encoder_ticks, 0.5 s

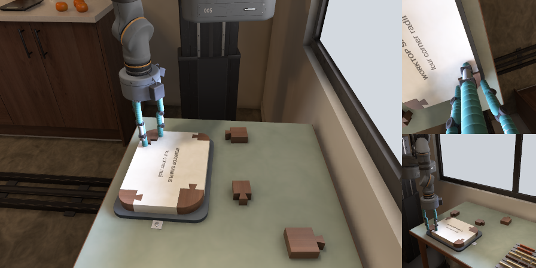R joints 12 30 59 126 1 -5 -54, 421 -218 54, 0 0 -100, 24 -97 0, 51. Torso joints 867. Base. Camera 1110 -109 567, -80 5 -60, 7 100 -1
2182,2391,2715,3484,2057,1987,1437,51,867,0,0,2048

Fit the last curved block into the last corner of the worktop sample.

2182,2392,2715,3486,2055,1984,1438,66,867,0,0,2048
